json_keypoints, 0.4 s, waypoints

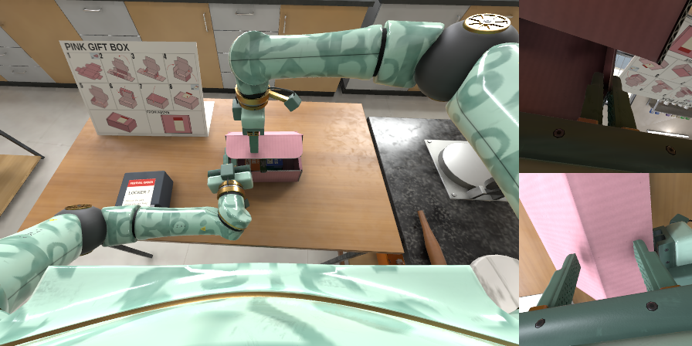R 461 13 986, -1 0 -100, -100 0 1, 62. L 463 84 921, 99 10 -9, -10 99 -10, 7. Base. Head 0 60. Camera 117 -1 1403, 50 0 -87, 0 -100 0
{"right": {"points": [462.4, 12.4, 1105.8, 502.0, 12.6, 985.4, 420.4, 12.5, 986.3]}, "left": {"points": [344.1, 72.8, 931.2, 461.6, 97.8, 919.3, 464.5, 70.9, 922.0]}, "base": [0.0, 0.0, 0.000], "head": [-0.001, 1.052]}

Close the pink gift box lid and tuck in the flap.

{"right": {"points": [455.0, 13.0, 1093.3, 494.3, 12.9, 972.8, 412.6, 12.7, 973.9]}, "left": {"points": [337.3, 83.5, 928.2, 455.8, 108.9, 918.2, 457.8, 69.0, 919.9]}, "base": [0.0, 0.2, 0.000], "head": [-0.003, 1.051]}
